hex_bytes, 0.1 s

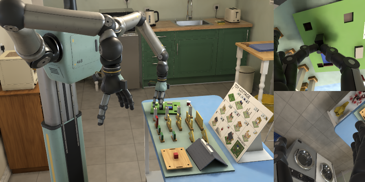R -92 480 948, 0 100 0, 57 0 82, 126, tips 0 -75 145, 23 74 147, 0 74 147, -23 74 147. L 139 844 1801, -4 100 -9, 40 10 91, 2, tips 0 11 144, 23 -78 145, 0 -9 146, -23 -79 145. Base. Camera 1722, -1 39 92, 100 3 0

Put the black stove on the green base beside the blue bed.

800800800800800800000800800800800800800800800800800800800803803817800800800FFF800800800800800800800800800800800800800800800
